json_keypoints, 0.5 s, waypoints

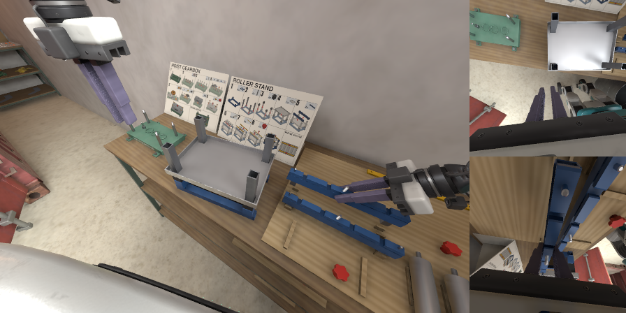R 476 -221 113, 14 63 -77, -97 24 2, 25. L 381 340 344, 0 0 -100, -1 -100 0, 16. Base. Head 15 45. Camera 149 21 529, 68 19 -71, 27 -96 0
{"right": {"points": [459.7, -296.4, 204.9, 497.9, -226.5, 112.5, 454.4, -215.8, 113.5]}, "left": {"points": [381.1, 340.2, 463.6, 380.9, 321.9, 343.7, 381.1, 357.7, 343.6]}, "base": [0.0, 0.0, 0.000], "head": [0.270, 0.790]}

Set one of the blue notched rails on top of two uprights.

{"right": {"points": [494.0, -155.7, 309.1, 506.6, -71.3, 224.1, 486.7, -69.8, 225.0]}, "left": {"points": [380.2, 341.1, 463.3, 380.1, 322.8, 343.4, 380.3, 358.5, 343.3]}, "base": [0.0, -0.1, 0.000]}
